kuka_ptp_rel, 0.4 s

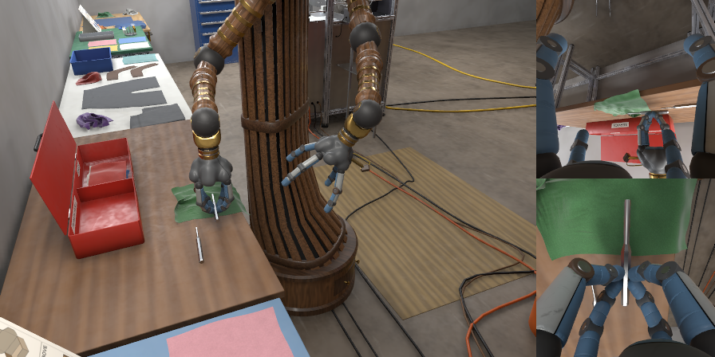R joints -12 -44 69 104 40 -85 -50, 13 -692 901, 0 -1 -100, 100 -6 0, 11, tips 0 -15 176, 15 3 176, 3 15 175, -14 -4 176. L joints -54 48 -37 35 63 -77 -139, 244 -494 943, -54 -20 -82, 79 -46 -40, 195, tips 0 109 179, 110 0 179, 0 -110 179, -110 0 179. Torso joints 602. Base. Camera 654 -1505 1599, -42 75 -51, 88 47 -3

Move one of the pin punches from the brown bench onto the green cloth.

R: PTP_REL {A1 8.56, A2 -4.38, A3 -7.07, A4 4.89, A5 1.34, A6 2.92, A7 -6.12}
R: GRIP(0.0)
L: PTP_REL {A1 -0.07, A2 0.07, A3 0.02, A4 -0.18, A5 0.03, A6 0.04, A7 -0.06}
